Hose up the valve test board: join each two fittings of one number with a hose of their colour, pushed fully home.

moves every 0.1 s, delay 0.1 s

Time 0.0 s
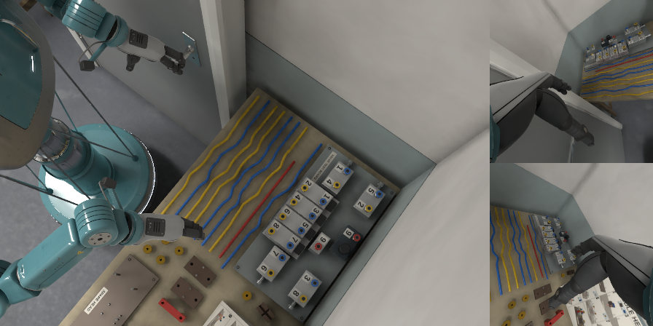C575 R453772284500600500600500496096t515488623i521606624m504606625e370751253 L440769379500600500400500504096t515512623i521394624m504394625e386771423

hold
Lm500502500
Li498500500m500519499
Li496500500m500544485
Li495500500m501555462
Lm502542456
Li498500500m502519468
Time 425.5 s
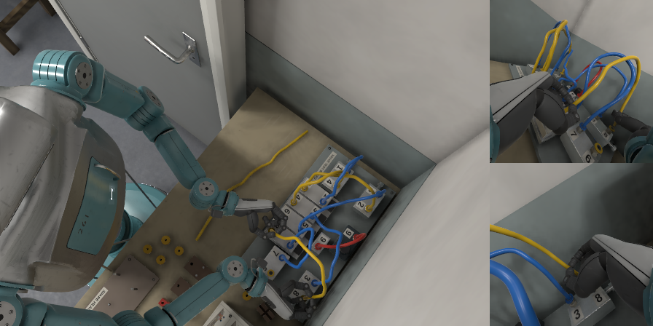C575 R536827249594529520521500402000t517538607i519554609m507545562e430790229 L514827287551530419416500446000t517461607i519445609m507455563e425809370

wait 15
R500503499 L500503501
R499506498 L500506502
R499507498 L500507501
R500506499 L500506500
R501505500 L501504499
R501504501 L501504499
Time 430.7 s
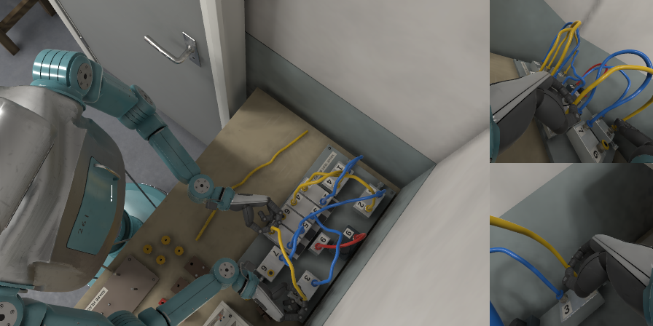C575 R532831248596521520521500402000t518538607i519553610m507545563e427794228 L511831291552522417415500447000t518462607i519445609m507455563e419811371

Rt500496498i499507497m500500508 Lt500504499i499495498m500501510
Rt499494499i499509498m500501507 Lt500506499i499493498m500501509
Rt499494500i498508499m500500505 Lt499507500i498492499
Rt499496501i498504501 Li499496500
Rt500499501i499501501 Lt500501500
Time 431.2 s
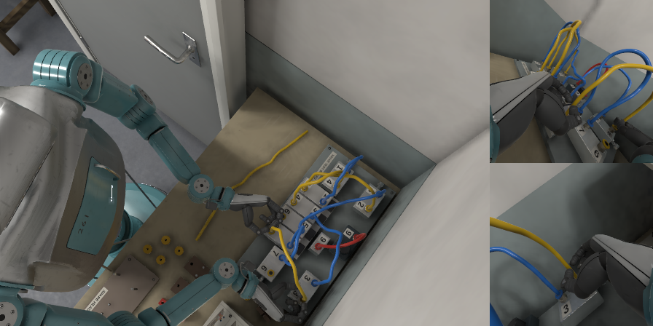C575 R531831248595522520521500402005t518533606i519561607m507544572e426794228 L511831291552522417415500447004t518467606i518439607m507457574e419811371

R501499500
R504496501i500499500 L502496497t500499500
R506493502 L504493495i500501500
L504495495
R502498501
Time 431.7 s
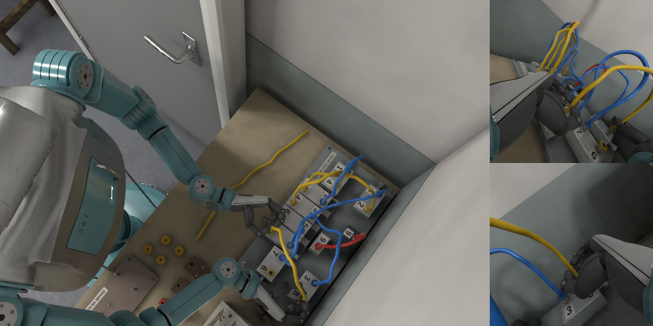C575 R533829248595522520520500402006t518532607i518562608m507544574e427793229 L512829290552522417415500447006t518468606i518438607m507457574e420810370

Re503497499 L500500500
R500500500t500503500i501497500 Lt500498500i500502500
Rt500505500i501495500 Lt500496500i501504500
Lt500496500i501504500
Ri500495500 Lt500497500i501504500
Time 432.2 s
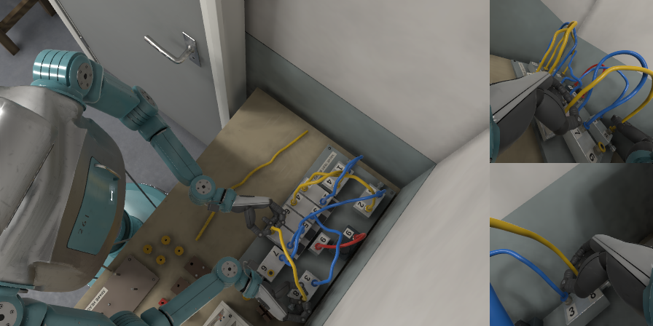C575 R533829249595522520520500402003t518534607i519560608m507544574e428792228 L512829290552522417415500447003t518466606i518440607m507457574e421810370

Rt500502499i500495500 Lt500498500i500504500
Ri501495500 Lt500498500i500504501
Rt500503497i501495497 Lt500503500i500505500
Rt501512492i502488492m500500497 Lt501497498i501504498
Rt502515491i503486491 Lt501487493i502511493m500500497
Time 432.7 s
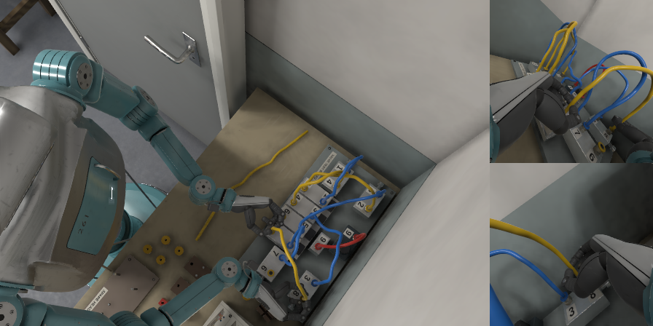C575 R533829249595522520521500402000t518535607i519555609m507544574e428792228 L512829290552522417415500447000t518465607i519445609m507457574e421810370

Rm500500497 Lt502483491i503513491
R500500500m500500497 L500501500m500500497
R500505500t501514492m500500497 L500505500m500500497
R499510500m500500497 L500510501m500500497
R499510500t501516491i503486491m500500497 L499510501t502482489i504516489m500500497
